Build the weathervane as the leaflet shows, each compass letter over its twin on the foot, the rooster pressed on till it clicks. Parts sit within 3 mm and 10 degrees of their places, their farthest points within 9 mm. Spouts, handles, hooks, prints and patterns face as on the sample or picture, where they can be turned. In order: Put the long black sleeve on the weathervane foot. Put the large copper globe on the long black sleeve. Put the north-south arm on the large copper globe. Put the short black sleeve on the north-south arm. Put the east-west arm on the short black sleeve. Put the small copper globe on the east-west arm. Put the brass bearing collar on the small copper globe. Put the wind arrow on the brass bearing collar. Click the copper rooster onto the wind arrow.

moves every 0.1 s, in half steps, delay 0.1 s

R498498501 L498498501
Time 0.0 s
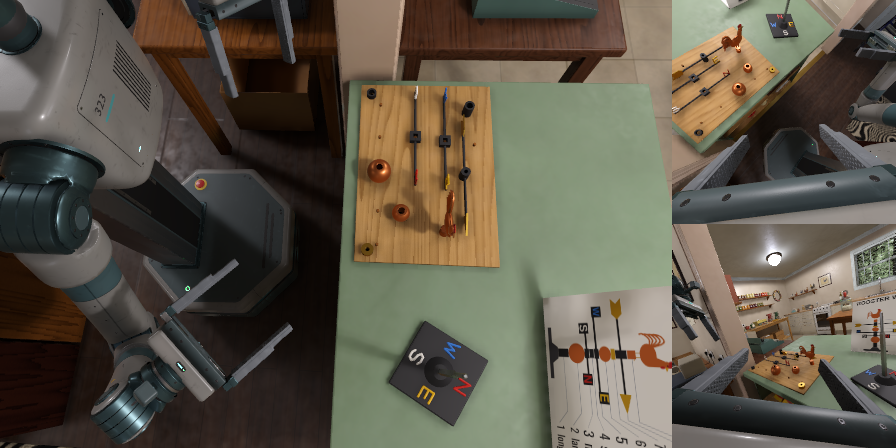C572 R459678277575507566559539429128e373744262 L456666372506590457435471430128e456596485

B495501504
B483504515
B467508529
B453511540
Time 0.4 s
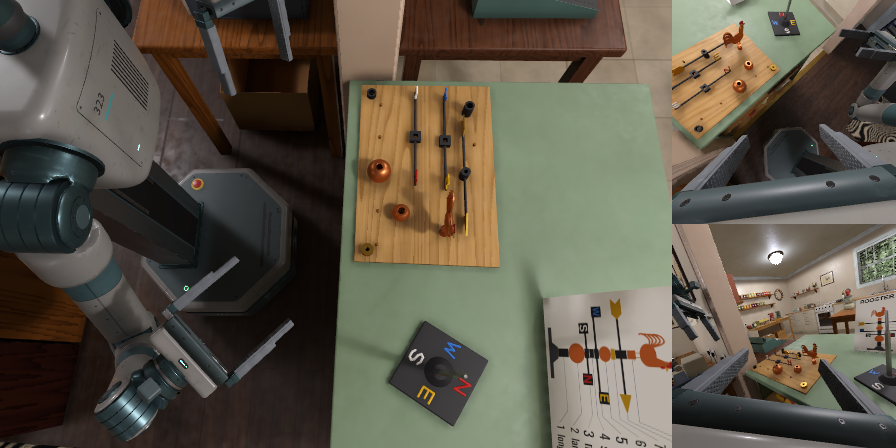C572 R459679279573507568561540431128e372744263 L453666375506590457437471428128e451596487

B447512544
B449511543
B458509536
B473506524
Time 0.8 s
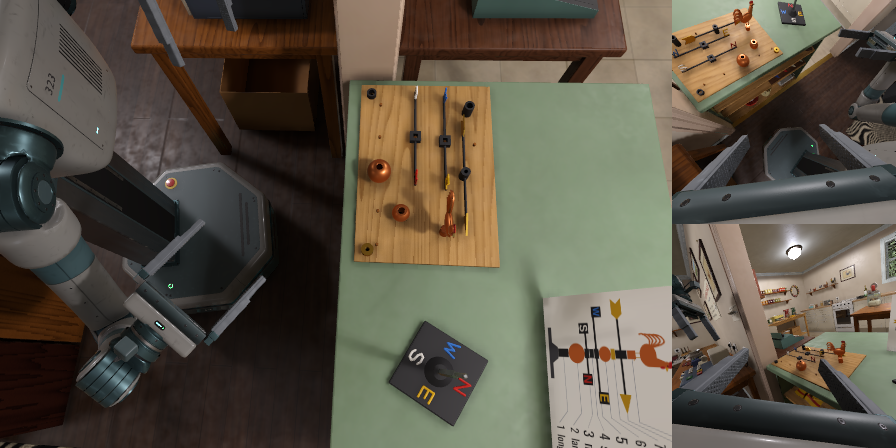C572 R444677297564507576569539439128e363744269 L427665391513590458445471421128e415595501

hold
hold
hold
hold
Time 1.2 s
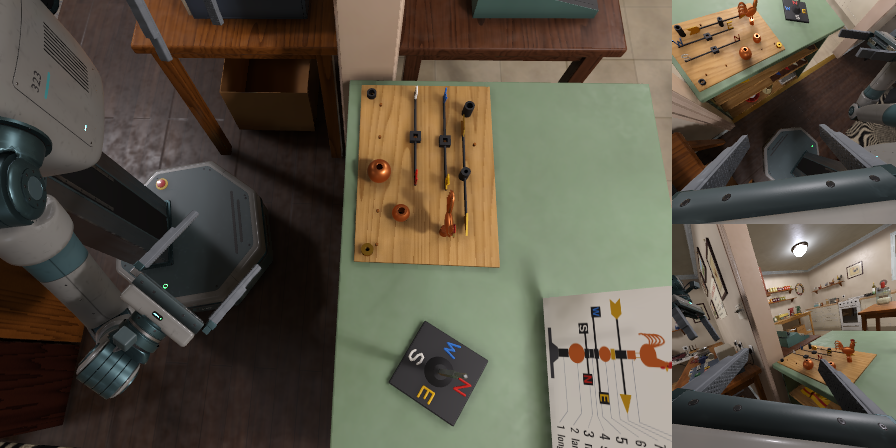C572 R443678300562507578570539441128e360744270 L424666394513590459448471420128e403596505

hold
hold
hold
hold
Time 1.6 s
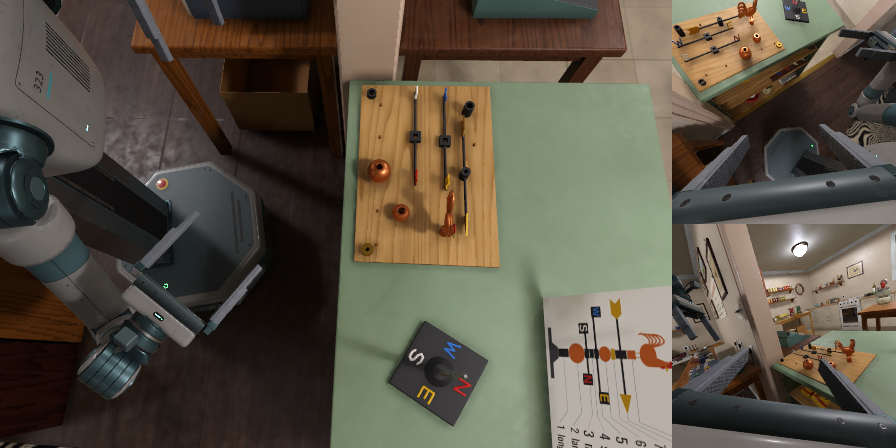C572 R442678300562507578570539441128e361744270 L423665394513590459448471420128e403596505

hold
hold
hold
R508498498498500500460
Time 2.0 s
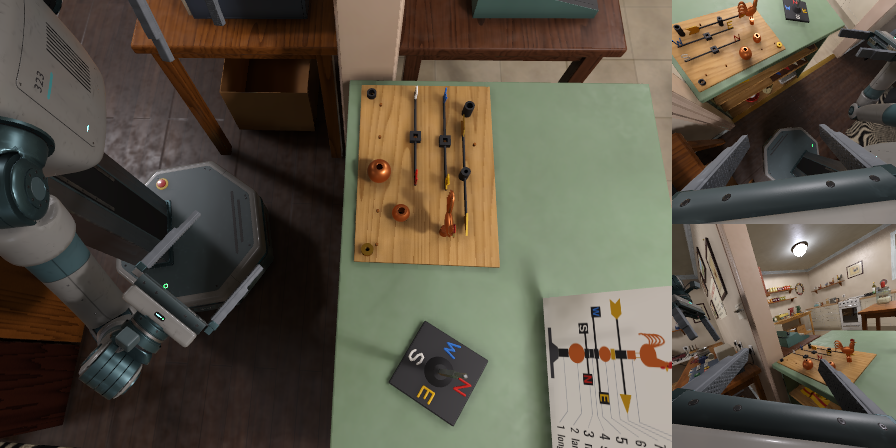C572 R443678300562507578570539441128e361744270 L423666394513590459448471420128e403596505

R524500497496498499460
R556500493490496500460
R582502490485494499460
R607504493482494500460
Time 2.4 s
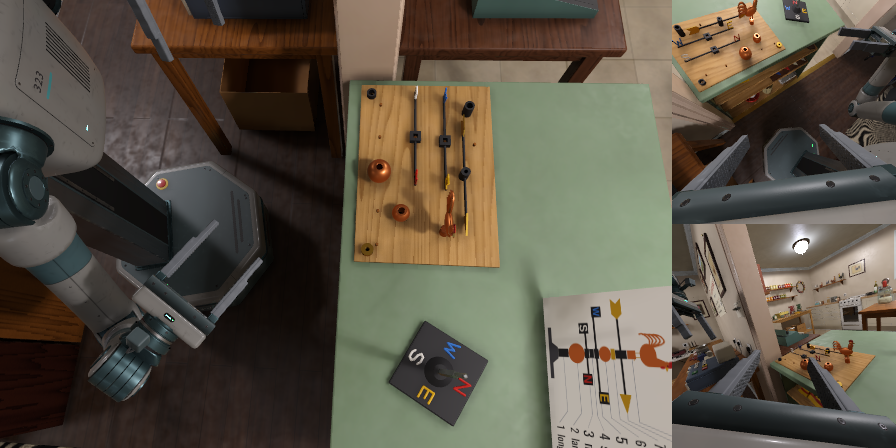C572 R449678299561510579571537441072e364743268 L423666394513590459448471420128e403596505

R620510499480494500500
R628514509480494500500e612464468
R630516519480494500500e610464480
R629518532480494500500e607466493
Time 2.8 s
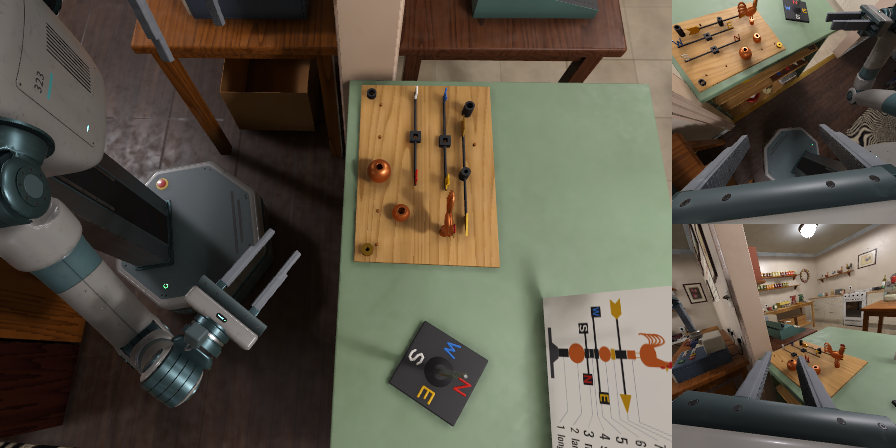C572 R470680299557519580574531440046e381737260 L423666394513590459448471420128e403596505

R625520543482496500500e602468502
R620522552482496500500e598470513
R618524558484496499500
R615522567484496499500
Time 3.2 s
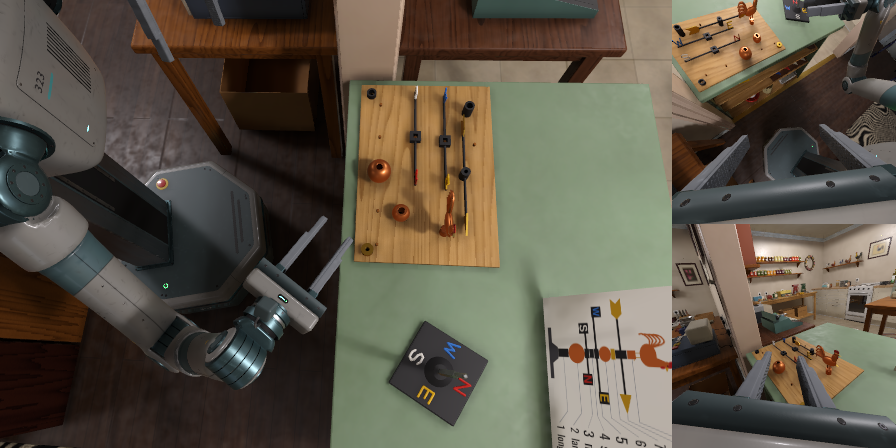C572 R494684308553528580577524441046e404730260 L423666394513590459448471420128e403595505

R612524572485496499500
R607524579485496499500e589472546
R604524583485496499500e586474554
R600524590485496499500e585472560
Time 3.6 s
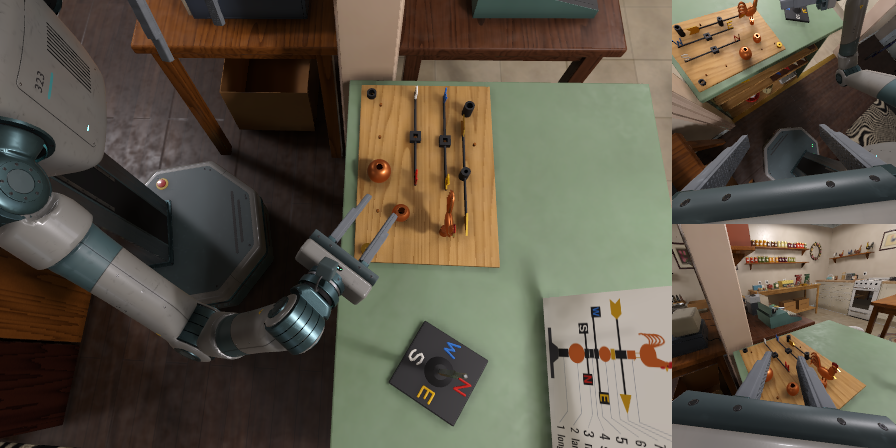C572 R511688319551534579579519441046e415726264 L423666394513590459448471420128e403595505

R596526593485496499500e580470564
R591526598485496499500e574470567
R587526601485496499500e571468571
R582526604485496499500e568468574
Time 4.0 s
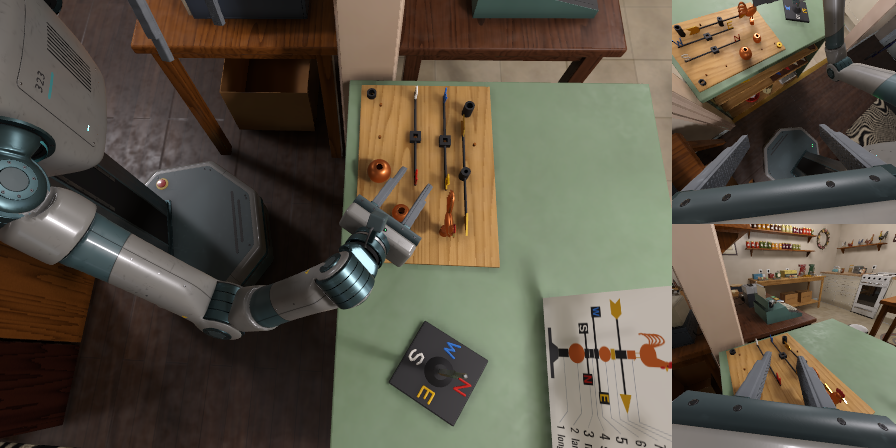C572 R528693334548541578581514443046e429721274 L423666394513590459448471420128e403595505

R578528607485496499500
R575530610485496499500
R571532612485496499500
R567534613485496499500
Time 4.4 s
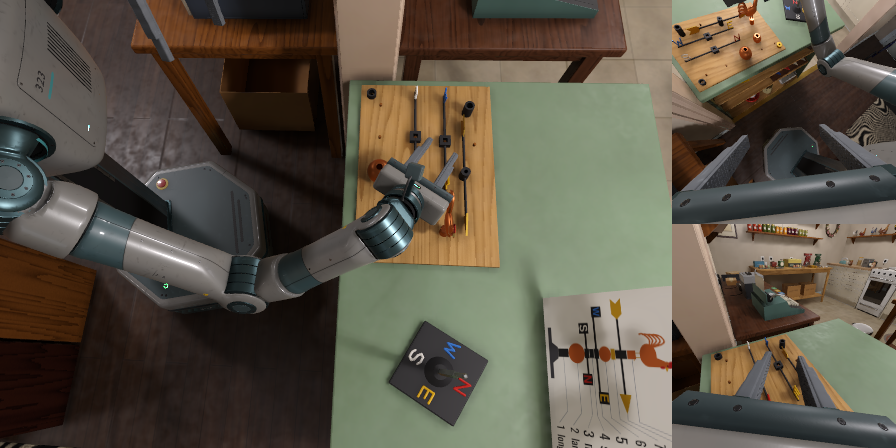C572 R542699352546547575582509444046e440715286 L423666394513590459448471420128e403595505

R562536616485496499500e550458590
R558538617485496499500e545456595
R554540618485496499500
R550540608487496498500
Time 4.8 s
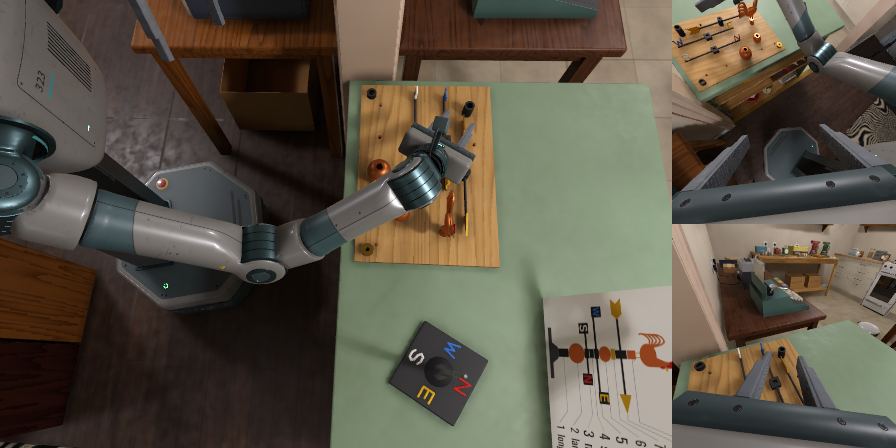C572 R553706372544554572584504446046e449708300 L423666394513590459448471420128e403595505

R542536598488496500500
R531528573492498500500
R518516549494500499500
R509508525
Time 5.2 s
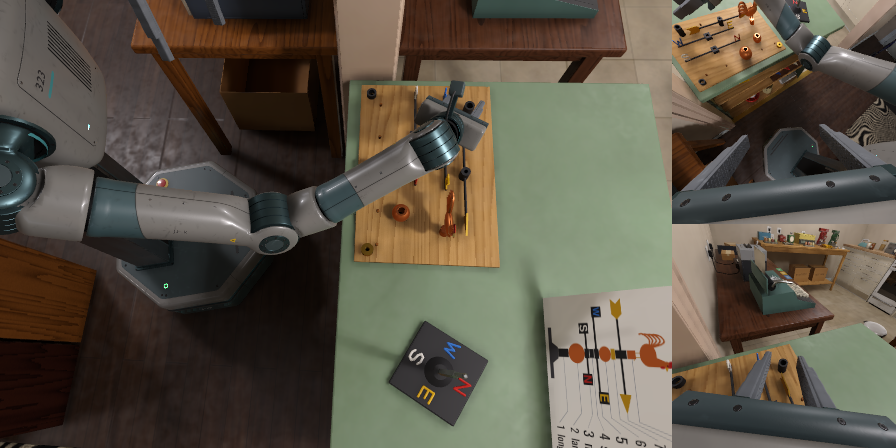C572 R561712387542558570585501448046e455699313 L423666394513590459448471420128e403595505

R502500512
hold
hold
R498498500
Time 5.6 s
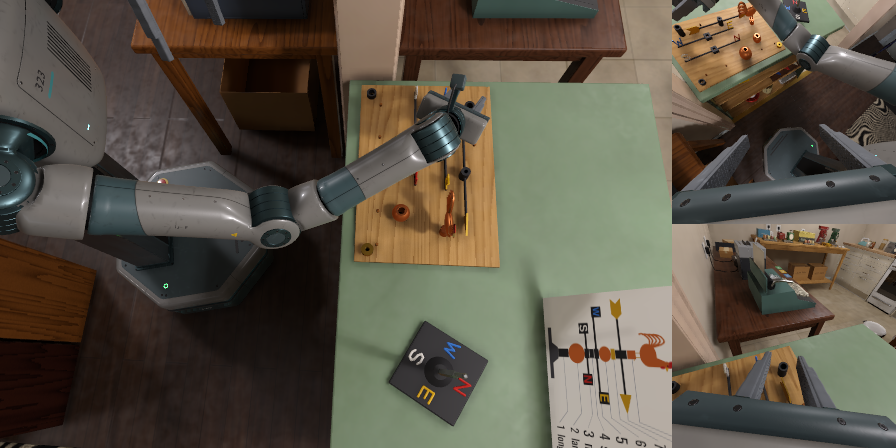C572 R561713390543559569585500447046e456698316 L423666394513590459448471420128e403595505

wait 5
R495494497
hold
hold
hold
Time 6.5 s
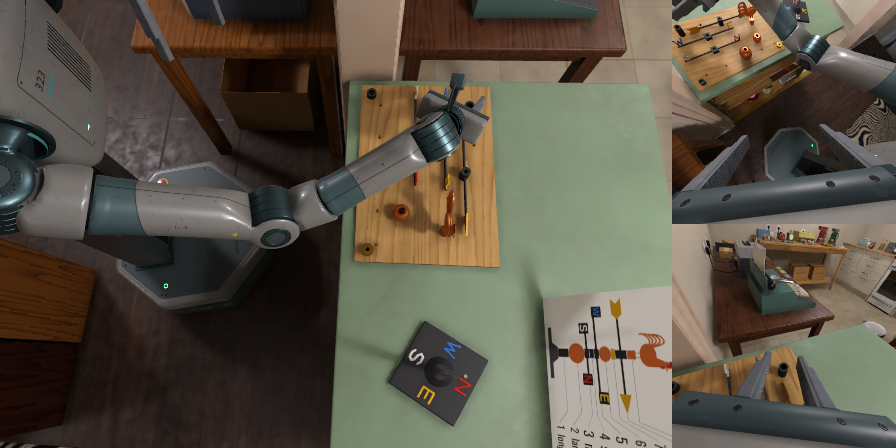C572 R561712390543559569585500447046e456698316 L423666394513590459448471420128e403595505

R500508500500498500500
R503520505
R510544510
R516562517
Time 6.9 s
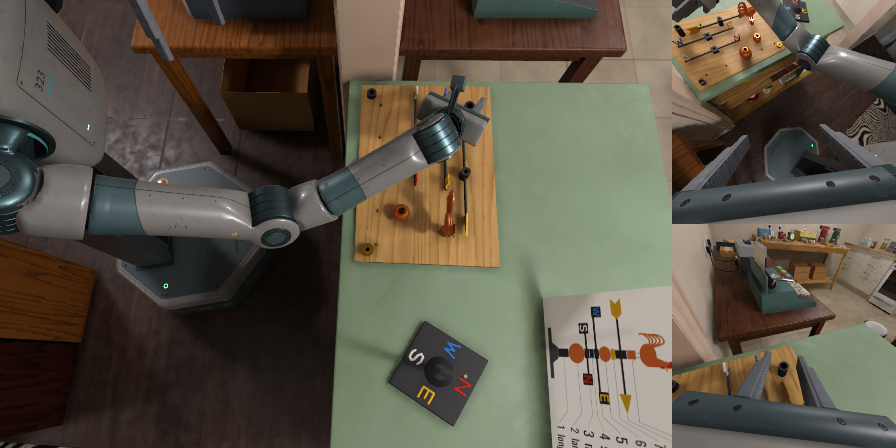C572 R562715390542559569586500448046e456698316 L423666394513590459448471420128e403595505

R518578521
R519578523
R514564520
R509546516
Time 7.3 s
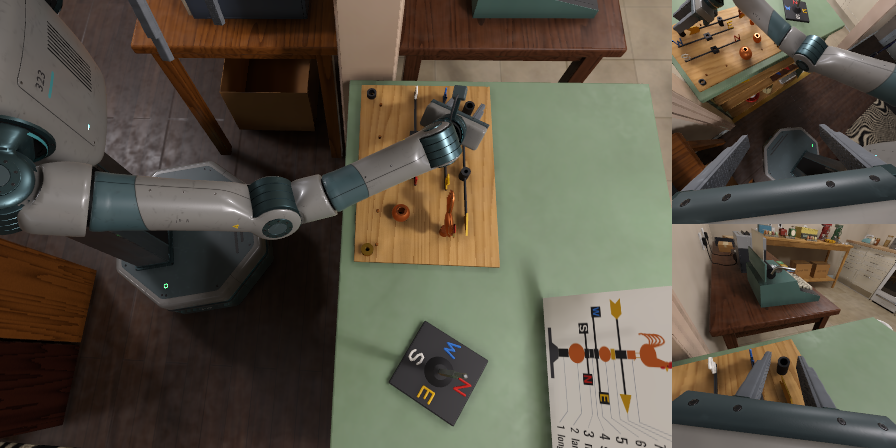C572 R565728394541559569586500449046e456696320 L423666394513590459448471420128e403595505

R504528511
R501518506
R498508502
hold
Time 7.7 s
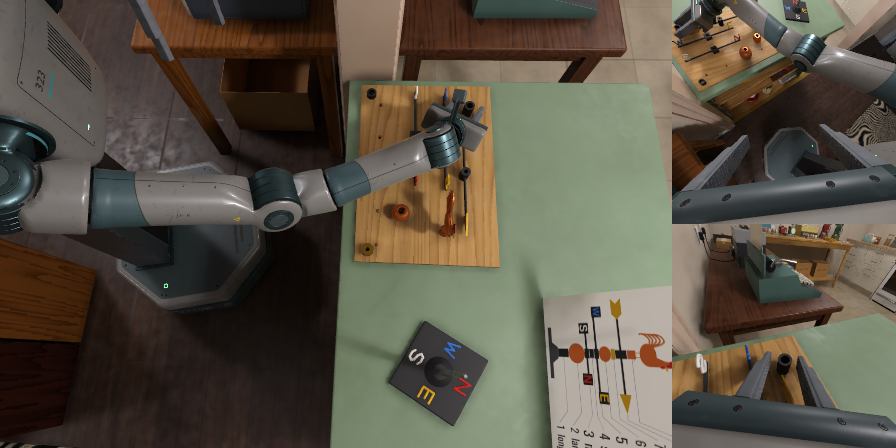C572 R567734396542559569586500448046e457695324 L423666394513590459448471420128e403595505

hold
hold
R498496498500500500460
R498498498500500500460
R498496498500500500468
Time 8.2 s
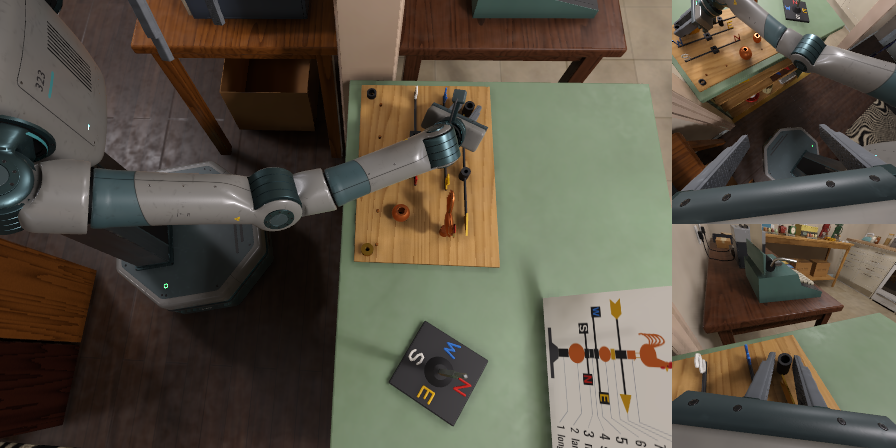C572 R567734396542559569586500448022e457694324 L423666394513590459448471420128e403595505

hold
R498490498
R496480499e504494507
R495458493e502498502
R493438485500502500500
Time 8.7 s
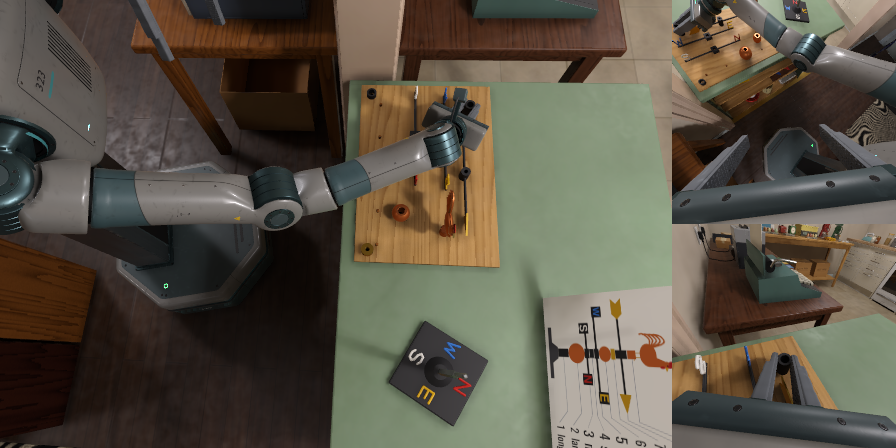C572 R567732397542559569586500448022e457694324 L423666394513590459448471420128e403595505

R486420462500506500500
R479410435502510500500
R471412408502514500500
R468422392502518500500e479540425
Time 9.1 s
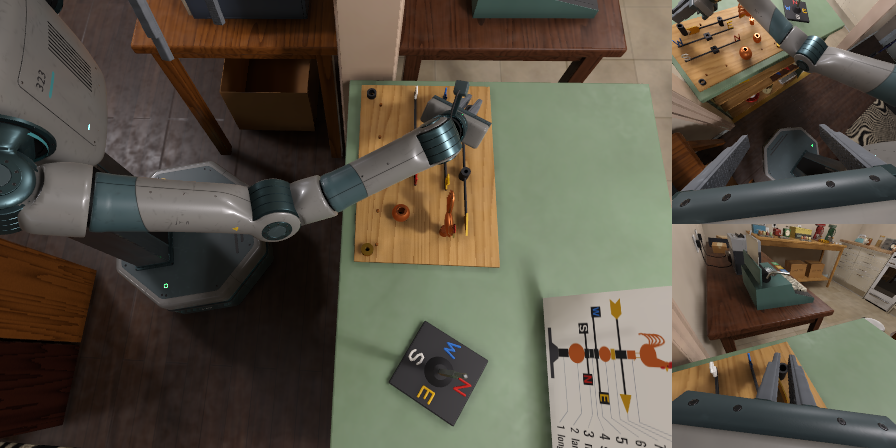C572 R565719390545559567583500445000e456697319 L423666394513590458448471420128e403595505

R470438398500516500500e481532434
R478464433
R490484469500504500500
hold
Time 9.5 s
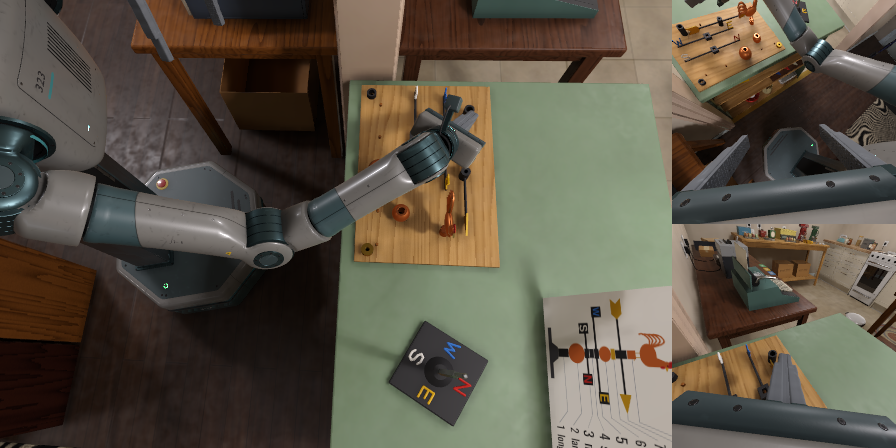C572 R560709374551559563578500438000e452704307 L423666394513590459448471420128e403595505

hold
hold
R498498500500500500540
R499502504500498500540
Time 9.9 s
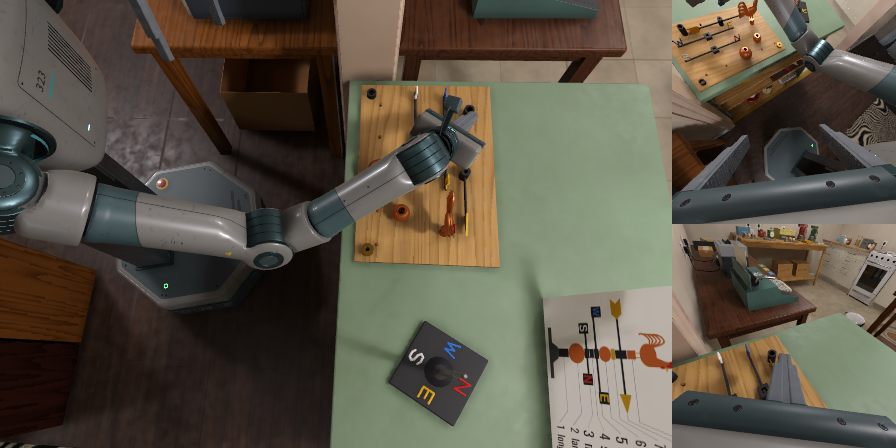C572 R561710374551559563578500437000e452704307 L423666394513590459448471420128e403595505

R501508514500496500531
R504520532500492500500
R505530548500488500500
R507538558500486500500
